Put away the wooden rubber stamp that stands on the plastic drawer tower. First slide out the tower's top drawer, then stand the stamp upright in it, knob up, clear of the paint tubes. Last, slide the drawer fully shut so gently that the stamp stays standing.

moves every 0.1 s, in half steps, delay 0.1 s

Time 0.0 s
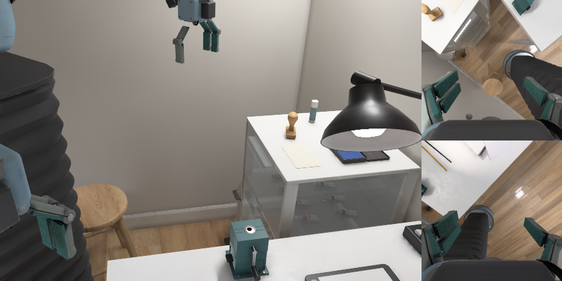C529 R449578313500600500444500417120e402540345 L491570485500600500444500417120e449512529

hold
L501502502
L508510504502502496500
L521524506504506489500
L534540511506510482500
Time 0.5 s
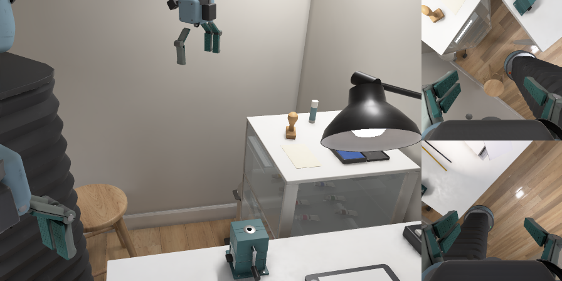C529 R449578313500600500444500417120e402540345 L492572486502600501443502418120e449512529

Re501500502 L548552515508512475500e501552502
L558562517512516467500e500564503
L564568518515520462500
L564566518517522458500
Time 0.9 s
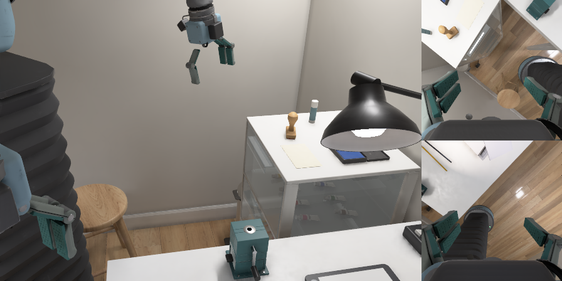C529 R449578313500600500444500417120e402540345 L503585490522597507436519426120e449523529

L561564515520524455500
L552558510523526453500
L542550507527526450500
L531538506529526453500
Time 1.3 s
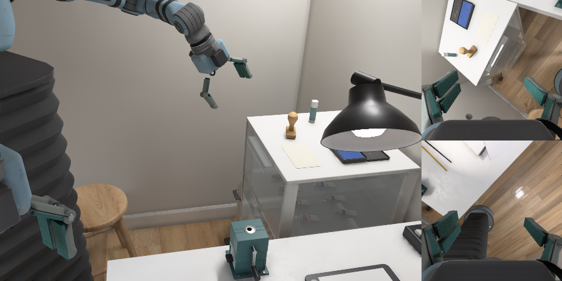C529 R449579313500600500444500417120e402540345 L516599493553584514434551444120e445542529

L517526502529526456500
L506518498531524459500
L496510495529522463500
L489506493528518467500
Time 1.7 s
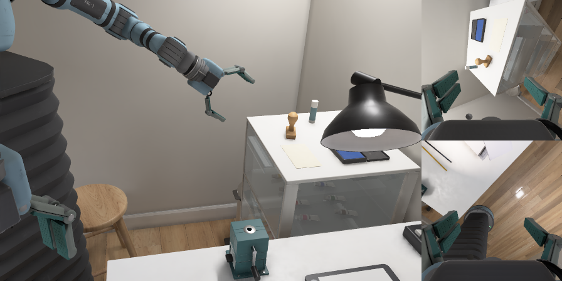C529 R449578313500600500444500417120e402540345 L519604493578560518446579470120e435558527

L485502494524514475500
L485498494519512482500
L489498493514508486500
L495500497508504491500
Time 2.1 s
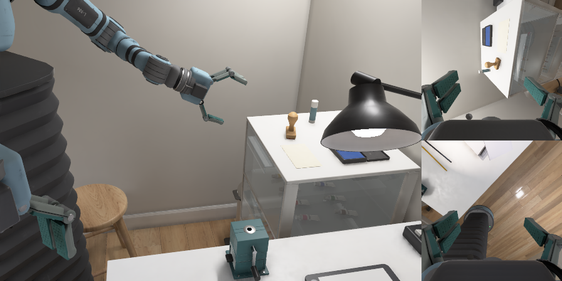C529 R449578313500600500444500417120e402540345 L516604492588544517458590490120e425567525

hold
hold
Re500504500 Le503502503
R500508500e500510500 L500506500e503510503
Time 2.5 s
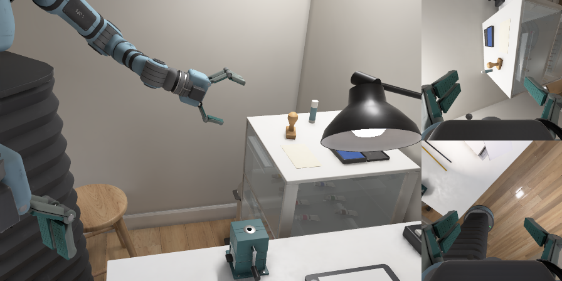C529 R449578313500600500444500417120e402540345 L516604492590541517460591493120e423569524

R500520500e500522500 L500520500e501522502
R500532500e500534500 L500532500e500534500
R499544498e500544500 L499542498e499544498
R500552500e498550501 L500552500e496552495
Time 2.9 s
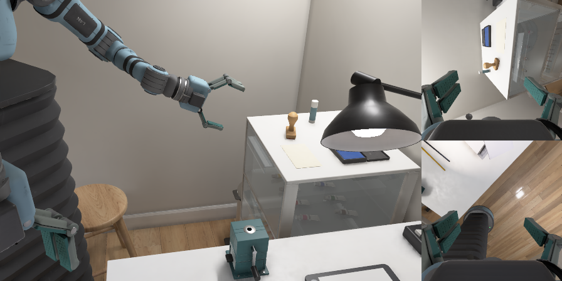C529 R449584313500600500444500417120e402544345 L516610492590541517460591492120e423573524

R500550500e498548501 L500552500e496550495
R500544500e500544500 L500544500e499544498
R498540501e500542500 L500538500e501540502
R498538501e500540500 L500538500e501538502
